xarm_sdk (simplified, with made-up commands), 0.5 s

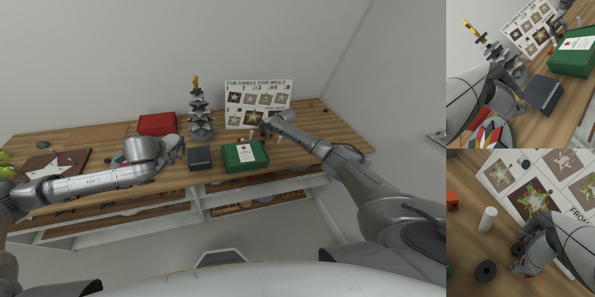R 790 -344 20, 0 0 -100, 97 23 0, 52, tips 13 17 134, 25 84 136, 7 85 136, -11 85 132. L 552 129 176, 13 -6 -99, -89 43 -14, 5, tips 16 -36 134, 17 -66 136, 7 -47 81, -11 -43 71. Base. Head -6 50. Camera 133 -9 697, 64 -7 -77, -11 -99 0
right.set_servo_cartesian([790.2, -344.1, 20.4, -179.8, 0.0, 103.0])
right.set_gripper_position(423)
right.move_thumb(13.0, 16.9, 134.2)
right.move_index(24.9, 84.4, 135.6)
right.move_middle(6.7, 85.1, 135.7)
right.move_ring(-11.1, 85.1, 131.6)
left.set_servo_cartesian([552.3, 129.3, 176.0, -171.9, -0.1, -115.5])
left.set_gripper_position(38)
left.move_thumb(16.1, -35.7, 134.1)
left.move_index(16.9, -65.7, 135.5)
left.move_middle(6.8, -47.2, 80.7)
left.move_ring(-10.7, -43.4, 71.0)
base.move(0.0, 0.0, 0.0)
head.move(-6.3, 50.0)

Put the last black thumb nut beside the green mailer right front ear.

right.set_servo_cartesian([790.3, -344.0, 19.4, -179.9, 0.1, 103.0])
right.set_gripper_position(329)
right.move_thumb(14.0, 22.0, 134.2)
right.move_index(24.9, 77.6, 135.6)
right.move_middle(6.7, 77.9, 135.7)
right.move_ring(-11.1, 78.3, 131.6)
left.set_servo_cartesian([552.5, 129.2, 175.7, -171.9, -0.2, -115.5])
left.set_gripper_position(36)
left.move_thumb(15.8, -35.8, 134.1)
left.move_index(16.8, -65.6, 135.5)
left.move_middle(6.8, -47.3, 80.7)
left.move_ring(-10.7, -43.4, 71.1)
base.move(0.0, -0.1, 0.0)
head.move(-6.3, 49.9)
